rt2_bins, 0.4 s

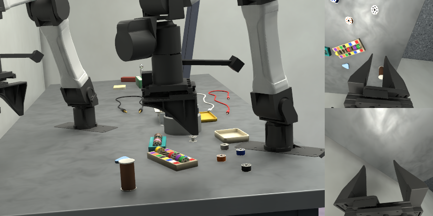R 388 -220 921, 0 0 -100, -2 100 0, 75. L 325 240 905, -3 -1 -100, 83 56 -3, 32. Camera 1172 770 1137, -80 -57 -19, -57 82 -6

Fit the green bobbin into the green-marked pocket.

0 128 128 128 128 128 128 0 98 107 117 127 126 19 146
